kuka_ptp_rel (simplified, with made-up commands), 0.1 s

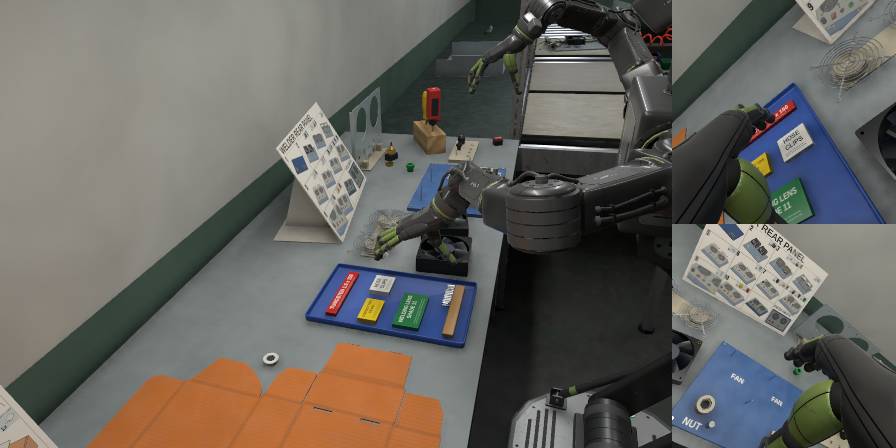R joints 148 67 -113 123 95 -83 53, 397 -265 334, 0 -1 -100, 100 2 0, 96, tips 15 -12 123, 21 106 124, 4 106 125, -13 107 122, -28 104 102. L joints 99 56 -111 122 50 -66 80, 474 217 87, -1 1 -100, -100 -5 0, 96, tips 15 31 112, 21 -124 112, 4 -124 113, -13 -125 110, -29 -121 89. Torso joints 423. Base. Camera 221 1140 690, 38 -80 -47, -92 -39 -7

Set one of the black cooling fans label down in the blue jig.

R: PTP_REL {A1 0.00, A2 0.08, A3 -0.01, A4 -0.01, A5 -0.01, A6 0.00, A7 -0.07}
L: PTP_REL {A1 0.00, A2 -0.06, A3 0.01, A4 0.00, A5 0.00, A6 -0.05, A7 0.04}
SET_base({forward -0.1, left -1.6, turn_left 0.00})
